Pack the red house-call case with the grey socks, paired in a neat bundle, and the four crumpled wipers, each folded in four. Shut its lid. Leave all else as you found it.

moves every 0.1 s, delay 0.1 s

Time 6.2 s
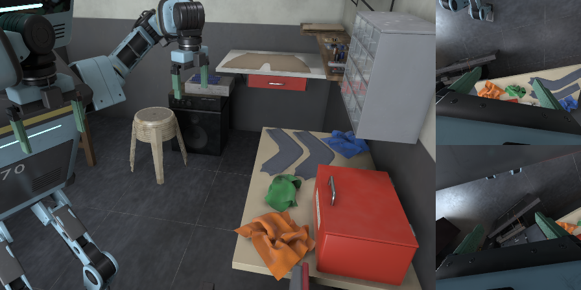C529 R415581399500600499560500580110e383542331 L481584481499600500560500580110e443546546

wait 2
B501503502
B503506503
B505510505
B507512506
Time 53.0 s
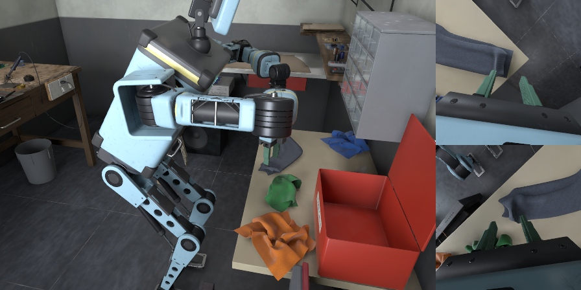C529 R550654496500600499563500577050e533577425 L567653588500600500470500596050e527590655

R497500487 B500514500
R498500486 B500514500
R497500486e493496487 B500515500
R497500485e493495488 B500516500
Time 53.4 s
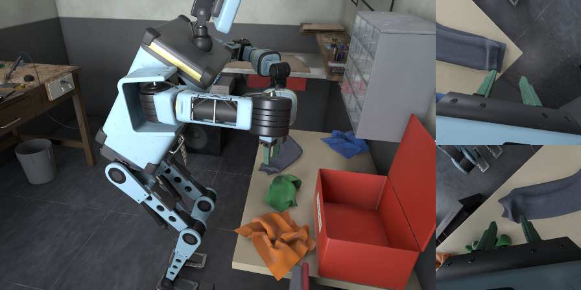C529 R550654496500600500563500577050e532577426 L568653594500600500470500596050e529590661

R497499485 B500516500
R497500485 B500516500
R497500484 B500517500
R496500484 B500517500
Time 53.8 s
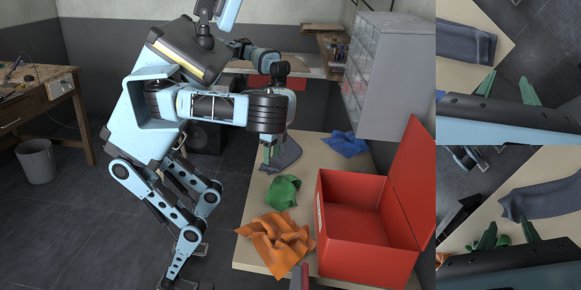C529 R550654497500600500563500577050e530576427 L570653601500600500470500596050e530591668

R497500485 B500516500
R497500485 B500515500
R497500485 B500515500
R497500487 B500514500
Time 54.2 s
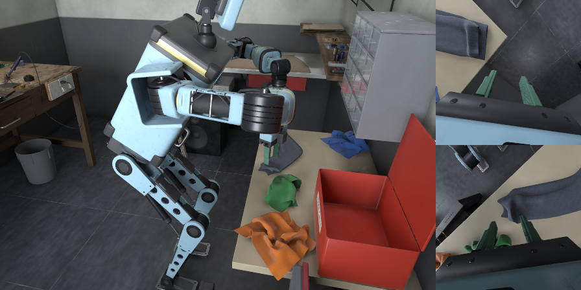C529 R550654497500600500563500577050e527576427 L571653608500600500470500596050e532591674

R497500488 B500513500
R498500489 B500511500
R498500490 B500510500
R498500491 B500509500
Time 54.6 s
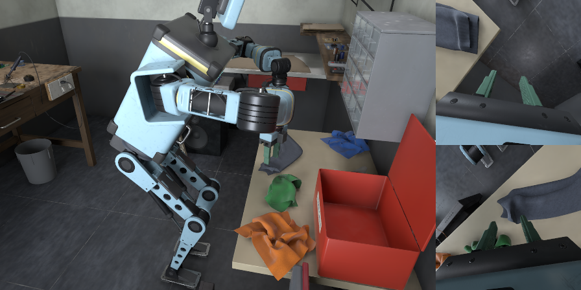C529 R550654497500600500563500577050e525576428 L572653613500600500470500596050e533591679

R499500493 B500507500
R499500495 B500505500
R499500496 B500504500
hold
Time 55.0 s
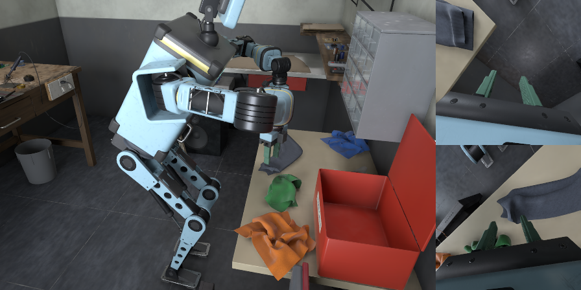C529 R550654497500600499563500577050e523576429 L573653615500600500470500596050e534591682

hold
hold
hold
hold
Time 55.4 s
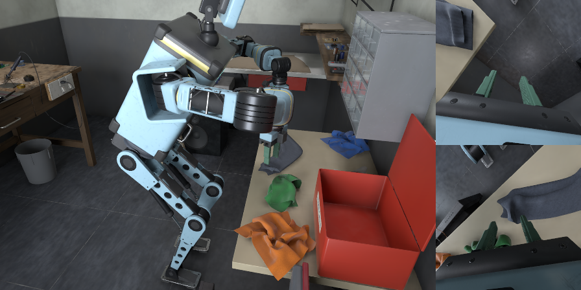C529 R550654497500600499563500577050e523576429 L573653616500600500470500596050e534591682

R500500500
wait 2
R500505500501500499506
R500510501503500498500
R499516501505501497500
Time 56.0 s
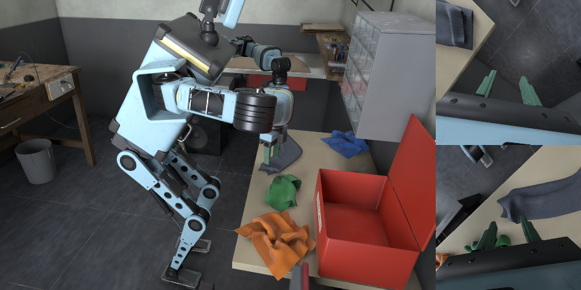C529 R550655497501600500563499577056e523578428 L573653616500600500470500596050e534591682

R499519500506501496500
R499521500505500497500
R499520500503500498500
R500516501
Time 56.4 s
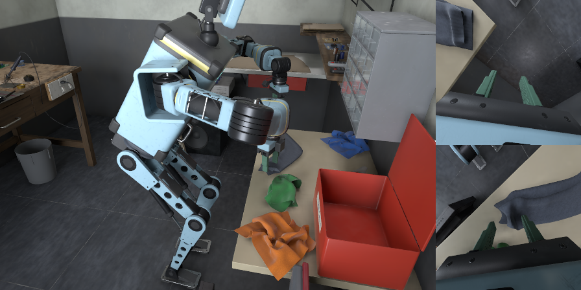C529 R549663497506600508564490577056e520584425 L573653616500600500470500596050e534591682

R500511501
R500506500
hold
hold
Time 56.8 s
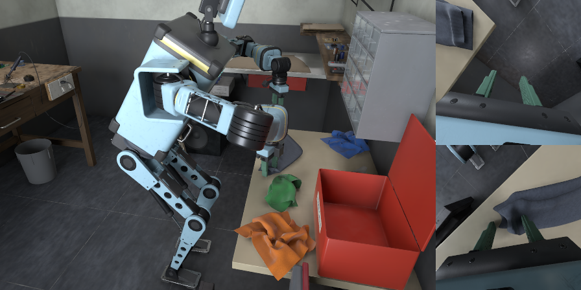C529 R549666497507599508564490577056e521585426 L573653616500600500470500596050e534591682

R501505502501500500460
R502505503501500500460
R503504504501500500460
R504503504501500500467
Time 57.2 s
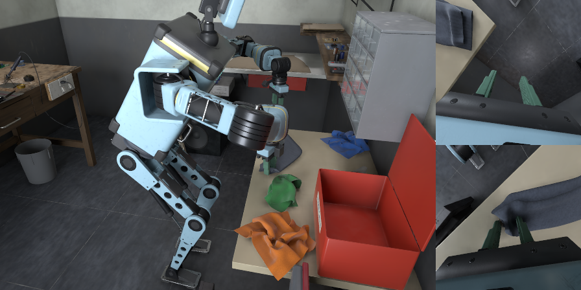C529 R550667499507599508563490577019e522586427 L573653616500600500470500596050e534591682

R503503504
R502503503
hold
hold
